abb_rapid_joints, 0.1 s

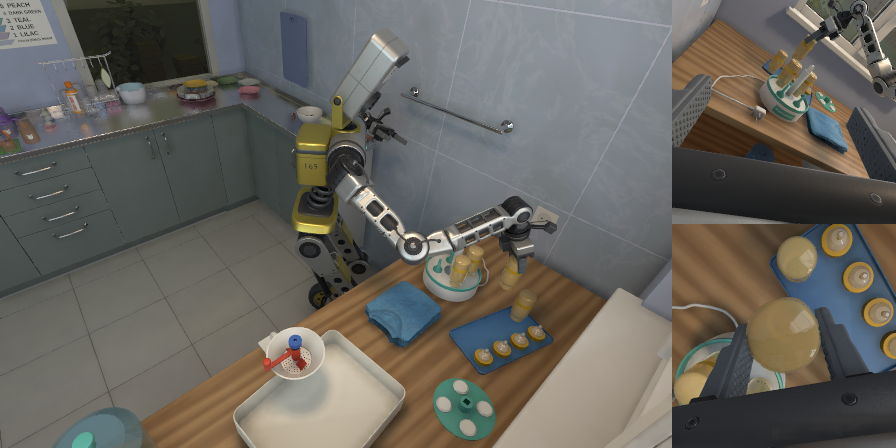R joints 59 42 -33 77 -127 95 8, 586 -348 238, 34 4 -94, 12 -99 0, 49. L joints -20 11 66 131 -60 97 -28, 251 307 305, 62 -78 -7, -70 -60 40, 110. Torso joints 393. Base. Camera 74 -1165 988, -4 78 -62, 100 7 3
T_ROB_R: MoveAbsJ [58.8,41.7,-33.3,76.7,-126.6,95.2,8.2], vmax, fine, tool0;
T_ROB_R: g_MoveTo 48.9;
T_ROB_L: MoveAbsJ [-19.7,11.1,65.6,131.3,-60.1,96.9,-27.6], vmax, fine, tool0;
T_ROB_L: g_MoveTo 110.0;
Set_torso [393.2];
Set_base [0.0,0.0,0.0];

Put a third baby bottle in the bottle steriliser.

T_ROB_R: MoveAbsJ [60.4,40.9,-33.9,80.8,-122.9,98.4,4.0], vmax, fine, tool0;
T_ROB_R: g_MoveTo 39.0;
Set_base [-0.1,0.0,0.0];
